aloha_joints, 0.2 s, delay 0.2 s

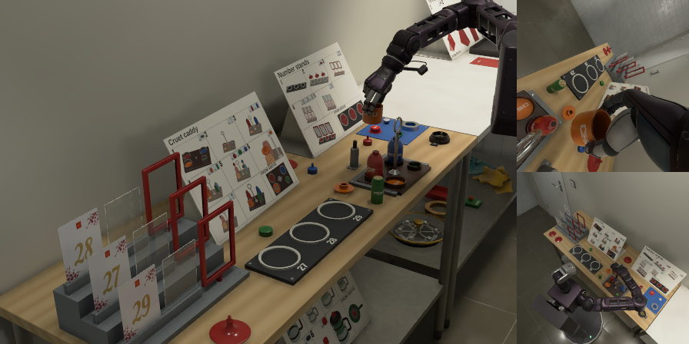R joints 107 62 -115 122 87 -36 -23, 457 -136 232, 31 -7 -95, 21 98 0, 50, tips 12 7 105, 20 69 105, 5 70 105, -8 34 48, -18 34 44. Torso joints 766. Base. Camera -6 1710 926, 37 -82 -43, -92 -40 -2
[1.864, 1.074, -2.014, 2.129, 1.524, -0.637, -0.409, 0.62, 0.012, 0.007, 0.105, 0.020, 0.069, 0.105, 0.005, 0.070, 0.105, -0.008, 0.034, 0.048, -0.018, 0.034, 0.044, 0.766, 0.000, 0.000, 0.000]

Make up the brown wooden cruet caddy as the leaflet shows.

[1.739, 1.153, -2.038, 2.413, 1.058, -0.654, -0.011, 0.43, 0.013, 0.023, 0.103, 0.019, 0.061, 0.105, 0.005, 0.063, 0.104, -0.008, 0.034, 0.048, -0.018, 0.034, 0.044, 0.766, 0.000, 0.000, 0.000]
